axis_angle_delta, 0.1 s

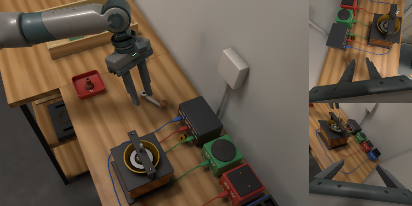R 579 -231 164, 71 31 -63, 65 -64 42, 128. L 682 207 120, 13 -32 -94, -91 -41 1, 42. Camera 503 -313 831, 23 55 -80, 93 -36 2

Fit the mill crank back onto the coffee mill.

right position: 0.0 0.0 0.0; rotation: 0.28 -0.96 0.01 0.1
left position: 2.0 5.5 -3.0; rotation: 0.15 -0.09 0.98 6.1
